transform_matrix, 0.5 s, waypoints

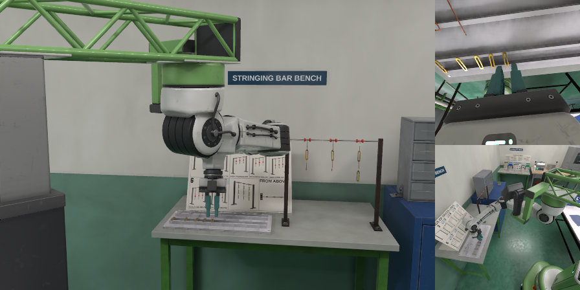R 720 346 871, -20 -18 -96, 66 -75 0, 18. Base. Camera -325 -743 1337, 69 71 -14, 71 -70 0
matrix: 0.722 0.662 -0.202 0.720 0.637 -0.750 -0.178 0.346 -0.269 0.000 -0.963 0.871; gripper: 0.018
base: 0.000 0.000 0.000

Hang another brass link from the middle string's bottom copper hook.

matrix: 0.718 0.669 -0.193 0.721 0.646 -0.744 -0.175 0.347 -0.260 0.001 -0.966 0.853
